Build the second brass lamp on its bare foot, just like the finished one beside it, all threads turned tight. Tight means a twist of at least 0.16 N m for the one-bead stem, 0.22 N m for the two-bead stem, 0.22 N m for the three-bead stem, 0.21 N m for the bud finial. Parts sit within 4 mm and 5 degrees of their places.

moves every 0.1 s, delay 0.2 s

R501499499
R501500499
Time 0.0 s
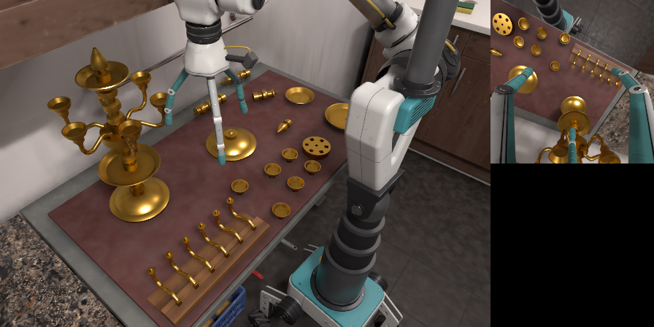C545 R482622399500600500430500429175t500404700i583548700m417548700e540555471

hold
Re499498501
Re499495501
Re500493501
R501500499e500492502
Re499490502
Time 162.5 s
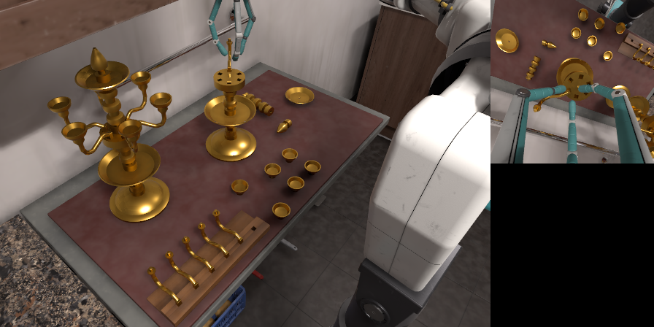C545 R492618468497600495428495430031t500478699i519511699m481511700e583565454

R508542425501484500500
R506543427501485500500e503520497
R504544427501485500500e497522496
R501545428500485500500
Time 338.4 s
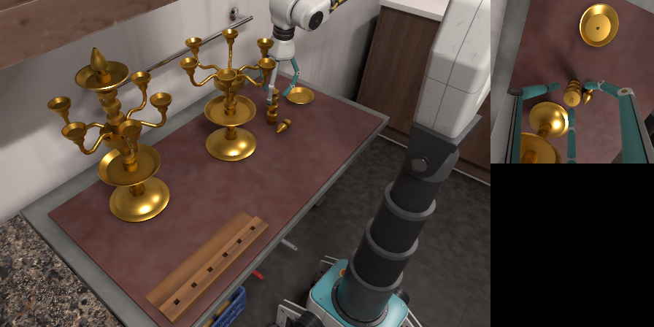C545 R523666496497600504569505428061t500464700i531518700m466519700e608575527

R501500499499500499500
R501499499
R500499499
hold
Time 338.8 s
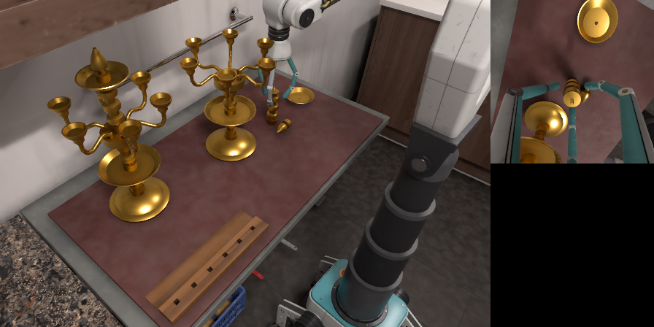C545 R523667496500600501569501428059t500464700i531518699m469518700e607575526

Rt500506500i495497500m505497500
Rt500512500i490494500m510494500
Rt500512500i490494500m511494500
Rt500502499i498499499m502498499
Rt500509498i489494497m511493497
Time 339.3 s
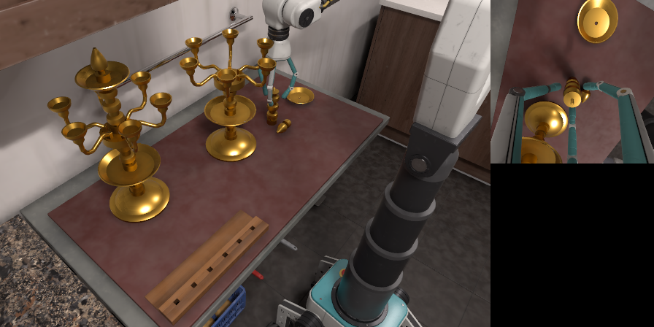C545 R523668496500600500569501428048t500470700i526515700m473516700e607575526

Rt500520493i476486491m525486490
Rt500530489i464479484m537479483
Rt500529489i464479484m537479483
R501492499
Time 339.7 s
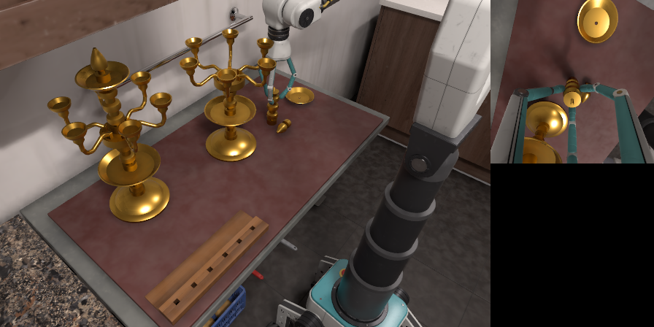C545 R523668496500600501569501428034t500477698i520512698m479512699e607575526

R501480500i465477484m537478483e503487503
R502462504500498500500e505476505
R502442511500496500500
R503426514500493500500
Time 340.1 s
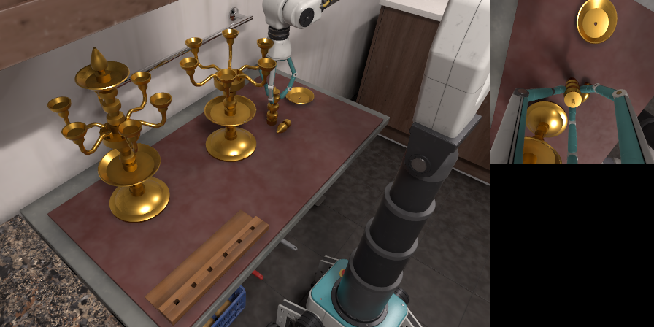C545 R523665496500600500569500428033t500479698i519512699m479512699e608572527

R503418516500490500500
R501416513500487500500
R498415510500484500500
R493416504500482500500e498460498
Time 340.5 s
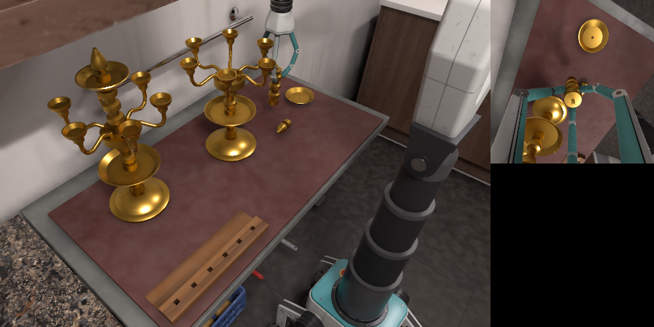C545 R524643501500600500575501434033t500479698i519512699m480512699e611560529

R489415500500480500500e492459495
R484417493500479500500e483459491
R479419486501478500500e477462488
R473423478501477500500e469465484
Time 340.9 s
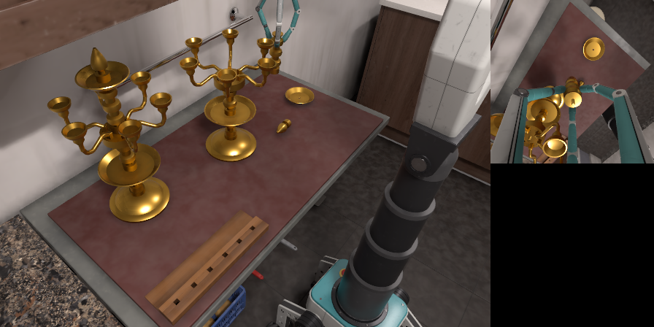C545 R522620504499600500585501448032t500479698i519512699m480512699e611550529

R468428470501475500500e461466479
R462438461500472500500t500526491i465478483m538479482e455471475
R457450452500469500500e449476470
R454469445500467500500e446486467
